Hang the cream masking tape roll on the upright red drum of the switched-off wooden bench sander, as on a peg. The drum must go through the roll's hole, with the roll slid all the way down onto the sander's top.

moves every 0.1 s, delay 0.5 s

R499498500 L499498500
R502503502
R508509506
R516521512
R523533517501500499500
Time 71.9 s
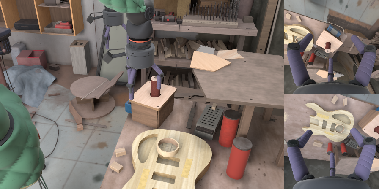C533 R497606430500600500444500583102e438502382 L470606523500600500444500583102e389513507

R527545520
R529552521502500499500
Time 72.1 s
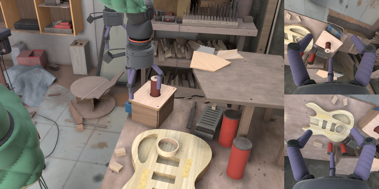C533 R497606430500600500444500583102e438502382 L470606523500600500444500583102e389513507

R529556521502500498500
R528559520502500498500
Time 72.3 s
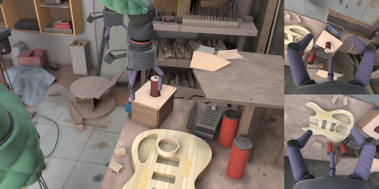C533 R500609432500600500444500583102e441503384 L470606523500600500444500583102e390513507

R526561519502500498500
R525562518502500498500
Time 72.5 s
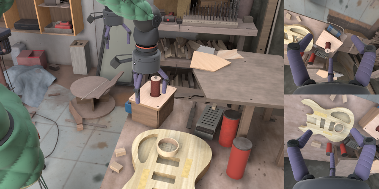C533 R504616435500600500444499583102e447508388 L470606523500600500444500583102e390513507

R523563516502500498500
R521564515502500498500
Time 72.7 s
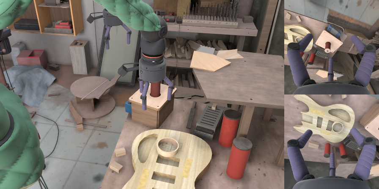C533 R509625438500600501444499583102e453513392 L470606523500600500444500583102e389513507

R517564513
R514562510
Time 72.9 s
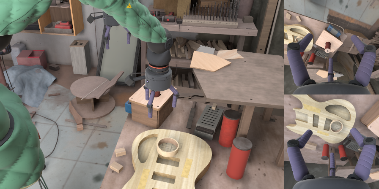C533 R514635441500600502444498583102e460520396 L470606523500600500444500583102e389513507

R510553508
R506540505
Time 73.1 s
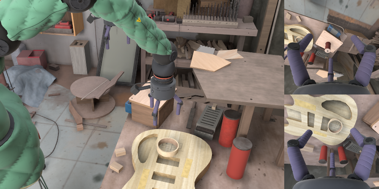C533 R518646444501600503444498583102e465528400 L470606523500600500444500583102e389513507

R503525503
hold
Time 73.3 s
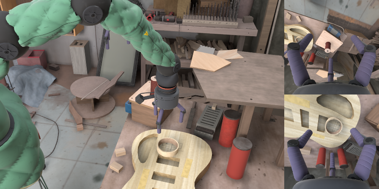C533 R521657447501600504444497583102e470536403 L470606523500600500444500583102e389513507

L498499500
R499499500
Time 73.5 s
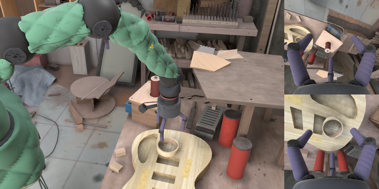C533 R523667448501600504444497583102e474544406 L470606523500600500444500583102e389513507

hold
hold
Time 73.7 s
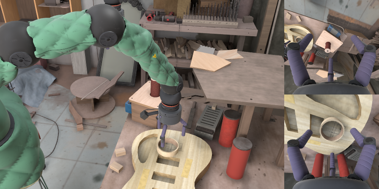C533 R524673449501600504444497583102e475549407 L470606523500600500444500583102e389513507

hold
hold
